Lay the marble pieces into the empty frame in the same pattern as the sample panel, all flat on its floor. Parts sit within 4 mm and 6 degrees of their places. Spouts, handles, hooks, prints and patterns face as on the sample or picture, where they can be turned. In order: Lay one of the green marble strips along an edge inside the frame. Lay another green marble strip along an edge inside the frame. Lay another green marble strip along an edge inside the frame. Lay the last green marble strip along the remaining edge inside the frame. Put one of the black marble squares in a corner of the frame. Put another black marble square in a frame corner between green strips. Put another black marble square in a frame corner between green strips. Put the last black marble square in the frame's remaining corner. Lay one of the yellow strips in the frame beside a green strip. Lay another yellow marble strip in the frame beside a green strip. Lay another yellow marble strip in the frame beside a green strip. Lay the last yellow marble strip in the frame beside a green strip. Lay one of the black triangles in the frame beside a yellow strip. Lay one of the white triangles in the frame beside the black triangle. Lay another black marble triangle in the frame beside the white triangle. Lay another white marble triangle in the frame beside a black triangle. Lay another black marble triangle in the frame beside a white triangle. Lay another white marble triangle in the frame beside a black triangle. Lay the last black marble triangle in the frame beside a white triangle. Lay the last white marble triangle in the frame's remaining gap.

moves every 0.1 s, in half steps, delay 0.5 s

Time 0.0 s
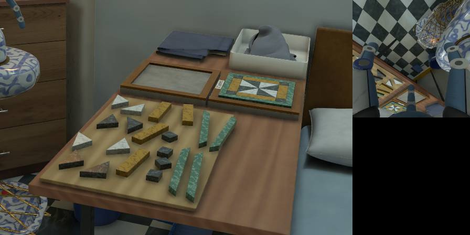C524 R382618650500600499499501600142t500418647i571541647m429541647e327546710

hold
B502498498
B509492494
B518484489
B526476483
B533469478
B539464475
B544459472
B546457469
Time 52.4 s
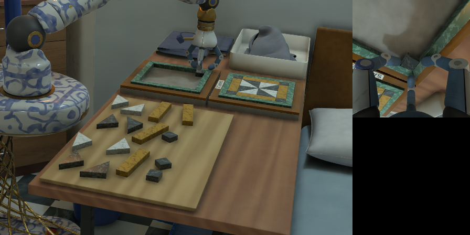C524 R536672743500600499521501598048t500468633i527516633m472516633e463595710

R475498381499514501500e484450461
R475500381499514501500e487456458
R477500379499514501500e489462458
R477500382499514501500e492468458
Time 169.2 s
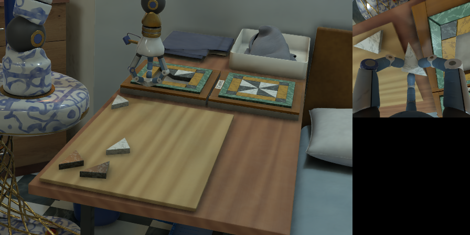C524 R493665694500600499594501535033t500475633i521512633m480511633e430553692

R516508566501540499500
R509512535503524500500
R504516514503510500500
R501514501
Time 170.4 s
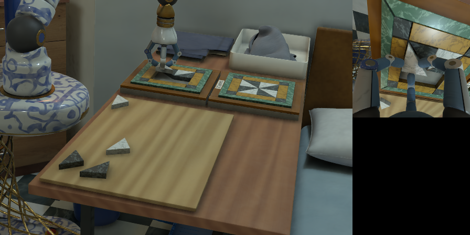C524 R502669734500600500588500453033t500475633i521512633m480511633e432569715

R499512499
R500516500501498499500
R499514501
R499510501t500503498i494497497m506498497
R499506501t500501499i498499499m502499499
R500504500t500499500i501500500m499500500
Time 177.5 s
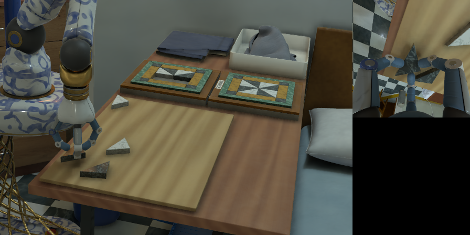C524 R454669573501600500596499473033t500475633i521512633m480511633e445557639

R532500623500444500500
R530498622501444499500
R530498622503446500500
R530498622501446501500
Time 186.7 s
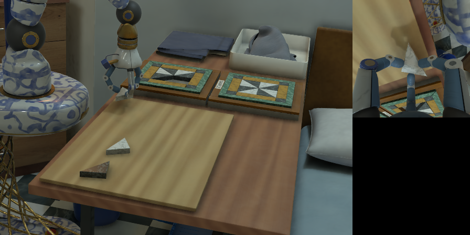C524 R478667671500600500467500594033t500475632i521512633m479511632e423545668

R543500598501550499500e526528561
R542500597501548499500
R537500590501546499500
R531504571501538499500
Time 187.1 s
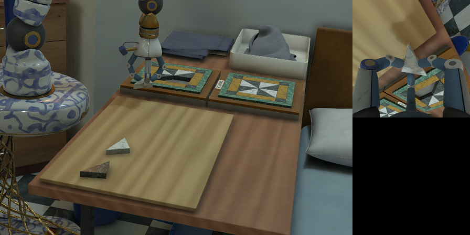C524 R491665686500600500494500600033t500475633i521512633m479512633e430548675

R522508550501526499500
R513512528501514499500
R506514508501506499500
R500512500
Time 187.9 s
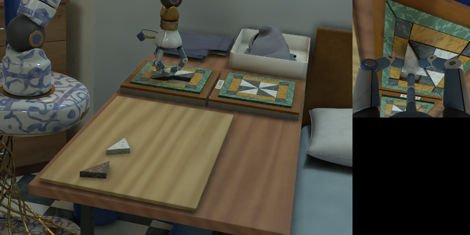C524 R505668717500600500548501588033t500475633i521512633m479512633e441560696

R499500499
hold
hold
hold
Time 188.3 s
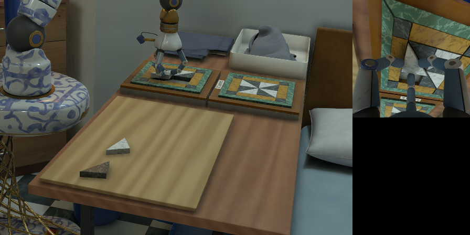C524 R505669717500600500548500588033t500475633i521512633m479512633e441560696

R503500500504500504500
R503504500506500508500
R501512499505500507500
R501516499
R499514499
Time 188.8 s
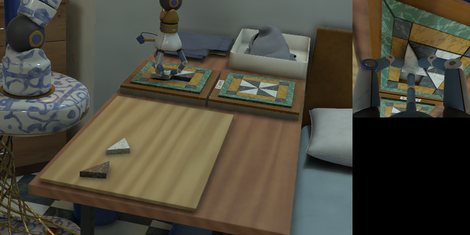C524 R505669717500600500548500588033t500475633i521512633m479512633e441560696

R497510500
R497504500
hold
hold
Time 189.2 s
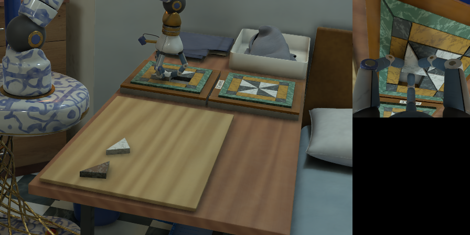C524 R505671717496600503548499588033t500475633i521512633m479512633e444562695

hold
hold
R500502500t500502499i496498498m504499498
Rt500499500i499500500m501500500
Ri501501500m499501500
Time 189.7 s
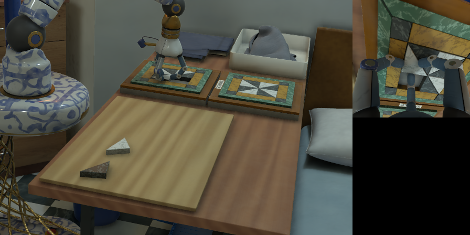C524 R505673717496600503548499588033t500475633i521512633m479512633e445562695

Rt500498500i502501500m498501500
Rt500496500i504502500m496502500
Rt500494500i506503500m494503500
Rm495503500
hold
Ri501501499
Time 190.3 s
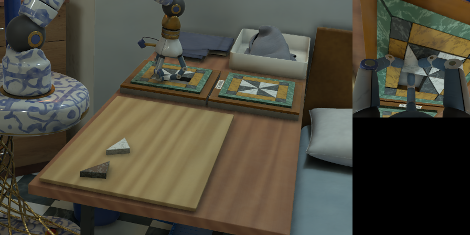C524 R505673717496600503548499588033t500475633i521512633m480512633e445562695

R500494497
R500488497
R496480486
R493474469
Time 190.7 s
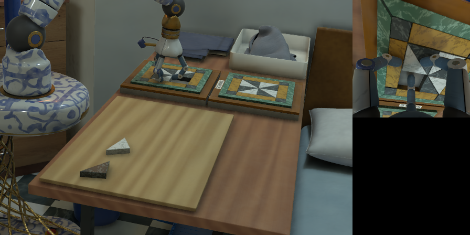C524 R505673717496600503548499588044t500469633i526515633m474515633e445562695

R486478441500498500500
R480488415500496500500e480472463
R476494395499496499500
R474496385499496499500
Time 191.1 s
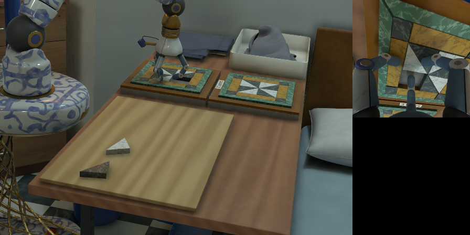C524 R505672717496600503548499588047t500468633i527516632m473515633e444561695

R473498381497494500500
R471500380
R471500380499496501500
R472500378499494499500
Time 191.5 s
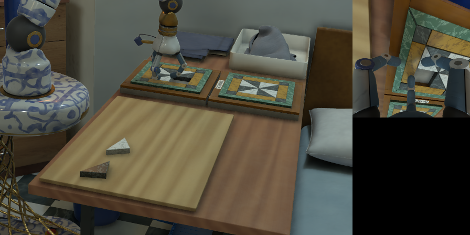C524 R501668701497600503546499589047t500468633i527516632m473516633e439555686

R472500378e491492462
R473500381497496500500
R474500380497494500500
R475498378
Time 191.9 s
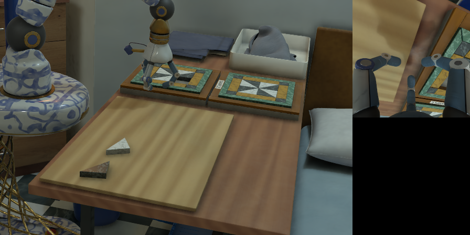C524 R495668675497600503543499590047t500468633i527516632m473516633e436550674

R472500378499496499500
R473500381499494499500
R474500380
R475500378497496500500e522512461
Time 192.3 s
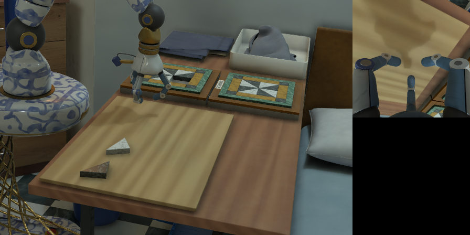C524 R489668648498600502539499592047t500468633i527516632m473516633e435548665

R472500378497496500500e525516458
R473500381499496499500e523518451
R472500378497494497500e521522444
R475500378
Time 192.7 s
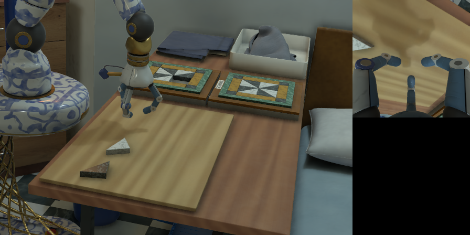C524 R483667622499600502536499593047t500468633i527516632m473516633e437549655

R474502380497496500500
R474508382499496499500
R478516399499496499500
R482520422
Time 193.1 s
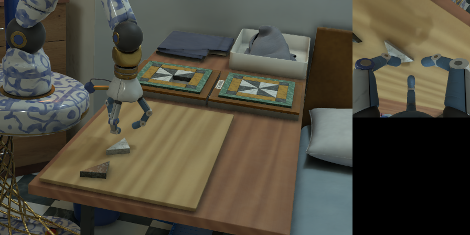C524 R477668595499600502533499594047t500468633i527516632m473516633e442554644

R490520451497498497500
R496516475
R498508490
hold
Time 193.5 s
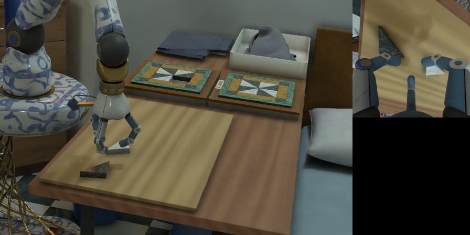C524 R471669569499600501530499596047t500468633i527516632m473516633e446561628

hold
hold
R500500500
hold
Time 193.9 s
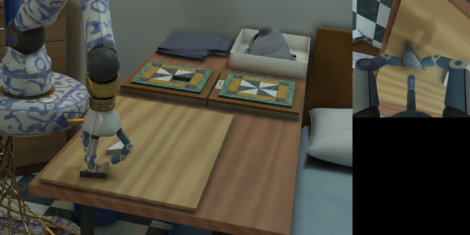C524 R468673559500600501528499596047t500468633i527516632m473516633e446565623

hold
R500508500
R497514500500498500500e511508499
R497516500e511508499
R500514500t500502500i498499500m503499500e506506497
R500508500t500508500i493496500m507496500e501504496
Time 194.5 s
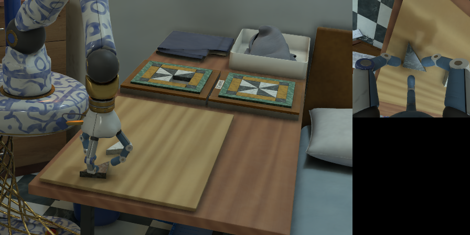C524 R469673559500600500528500596047t500468633i527516632m473516633e446565623

Rt500511500i490494500m510494500
Rt500511500i490494500m510494500
Rt500501499i499499499m501499499
Rt500502497i497498496m503498496
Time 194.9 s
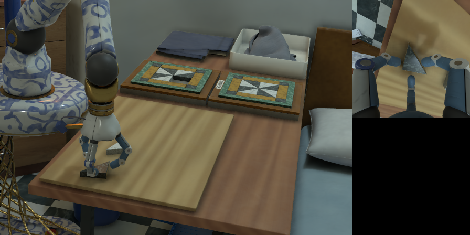C524 R468676559500600500527500596047t500468633i527516632m473516633e448566622

Rt500503496i495497495m505497495
R500496500t500502498i497498498m503498497
R500490500
R500480500
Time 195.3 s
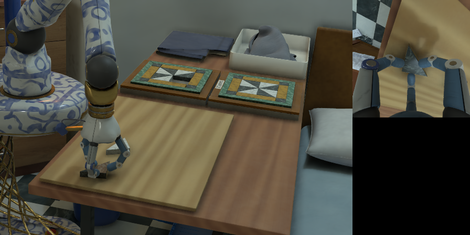C524 R468676559500600500527500596033t500476634i521512634m479512634e448566622

R502470504500502500500
R504458520500506500500
R511452539501512501500t500503498m504498498
R519464568501522501500i496498498
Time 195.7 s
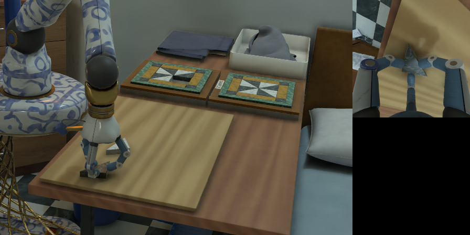C524 R468676559500600500527500596033t500475632i521512632m479512632e448566622

R527480592500530500500t500504498m505498498
R533492610500536500500i495497497
R533496619501540501500e495474577
R535498620501540501500m505497497
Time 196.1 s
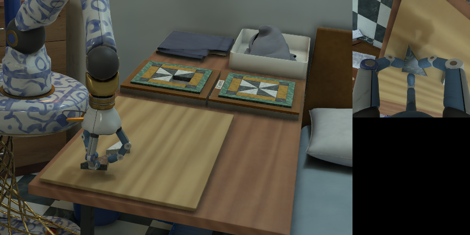C524 R469669562501600500531500595033t500475632i521512632m479512632e445561628

R536500621501540501500
R533500621501540501500
R535500623501540501500
R535498623501540501500
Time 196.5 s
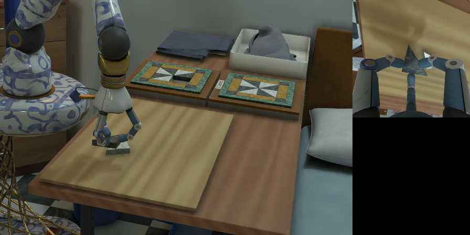C524 R475665583501600500553500585033t500476632i521512632m479512632e443554644

R536498621503540500500e489496557
R535500620503540500500
R535500620500542500500
R536498619500540500500
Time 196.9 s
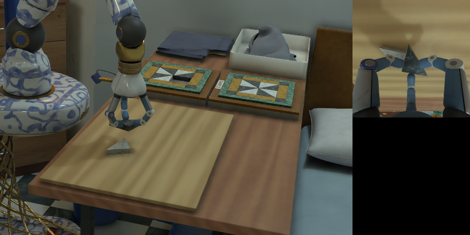C524 R482665606500600499573500568033t500476632i521512632m479512632e440551655

R536498621503540500500
R536500621503540500500e502514558
R536500621500540500500e503520565
R536500621500540500500e505522563
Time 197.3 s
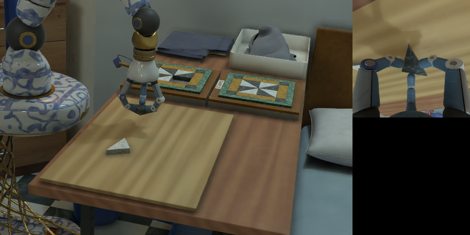C524 R491665637500600500592500539033t500476632i521512632m479512632e437550670

R536498619501542499500e506526562
R537498620501542499500e505530563
R536500621501540499500e508536563
R536500616503538500500e509538559
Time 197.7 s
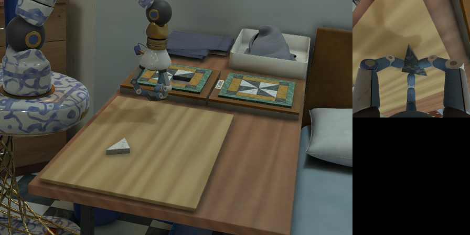C524 R498665660500600500599500513033t500476632i521512632m479512632e437551679

R534500606503536500500e510540555
R527504586501528499500
R520508561501520499500
R512510532501512499500
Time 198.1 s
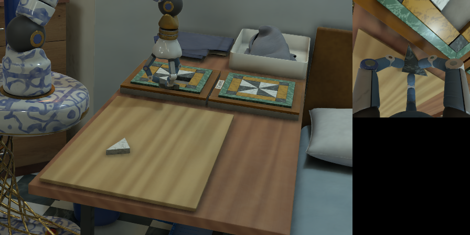C524 R507665690500600499598500479033t500476632i521512632m479512632e438559698

R505514512
R501512501
R501510499
hold
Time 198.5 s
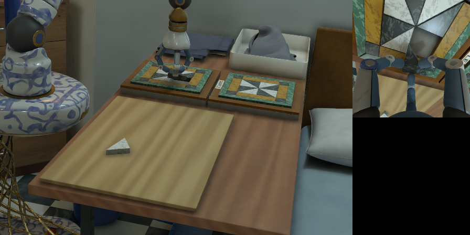C524 R513666712500600499590500456033t500476632i521512632m479512632e440567708

hold
hold
hold
hold
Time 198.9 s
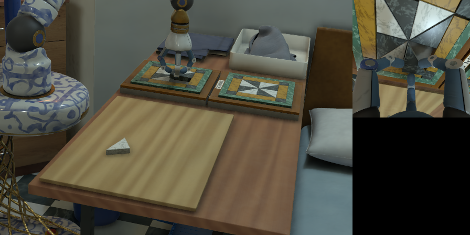C524 R514668715500600500588500453033t500476632i521512632m479512632e441569709

R499502499504502498500
R498506496507502495500
R498510496506502497500
R499514499
R499512501
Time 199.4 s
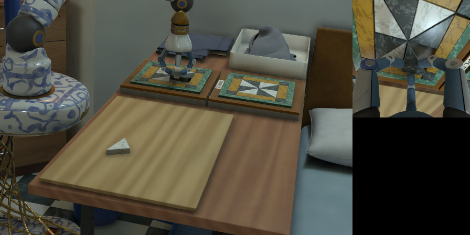C524 R514669715500600500588500453033t500476632i521512632m479512632e441569709

R497510500t500503498i496498498m504498498
R497506500t500501499i499499499m501499499
R500504500t500499500i501500500m499500500
Rt500498500i501501500m499501500
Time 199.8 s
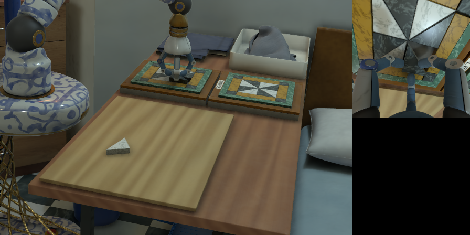C524 R514671714502600503588500452033t500475632i521512632m479512632e441568708

Rt500497500i502501500m498502500
Rt500494500i505503500m494504500
hold
hold
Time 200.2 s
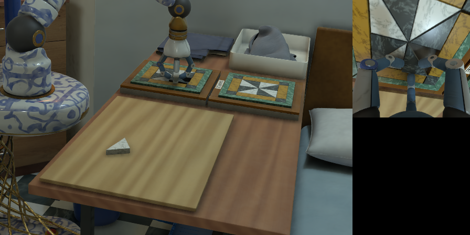C524 R513673714502600503588500452033t500475632i522512632m479512632e442569708

R499492499i502501501m498501501
R498484496
R493478481
R488476460
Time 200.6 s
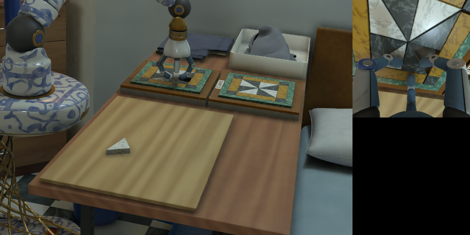C524 R513673714502600503588500452043t500470632i525514632m475515632e442569708

R481482429
R474490404499498501500e491470462
R469494386e492470458
R465498380
